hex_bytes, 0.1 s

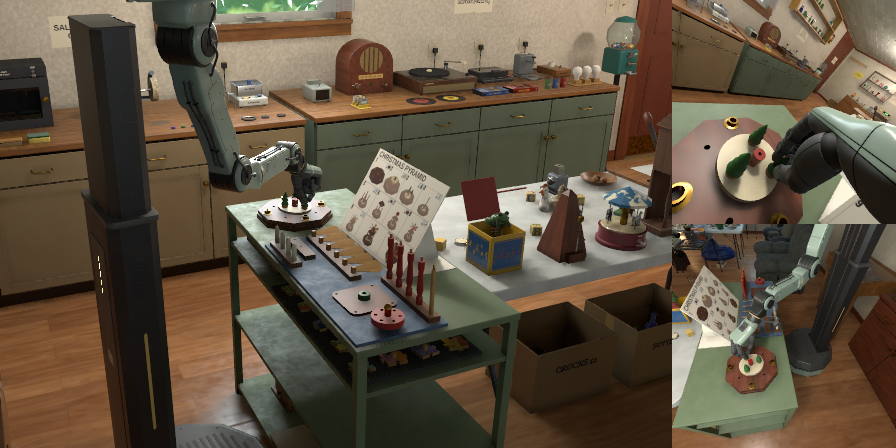R -98 889 2397, 2 98 17, 49 -16 86, 4, tips 19 43 148, 31 64 150, 8 68 150, -13 52 67. Base. Camera 1772, 0 38 92, 100 -1 0

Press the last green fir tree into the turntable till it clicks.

800800800800800800F5D7F97D380D80881980780181A807800800800800800800
